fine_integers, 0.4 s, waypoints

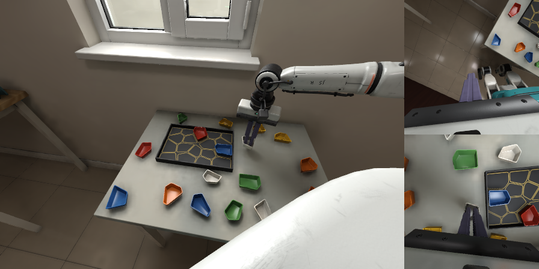R 413 -391 64, 0 0 -100, 78 63 0, 8. L 326 296 321, 0 0 -100, 0 -100 0, 0. Base. Head -28 46. Camera 141 -38 516, 62 -33 -72, -47 -88 0
41288,-39052,6352,13483,28368,-51,808,32550,29646,32084,31407,14,9,0,0,0,0,-4865,8009

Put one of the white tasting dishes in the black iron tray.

48357,-31216,6759,20461,23784,23,1000,32566,29667,32101,31396,11,5,29,-24,11,-1,-4859,8010
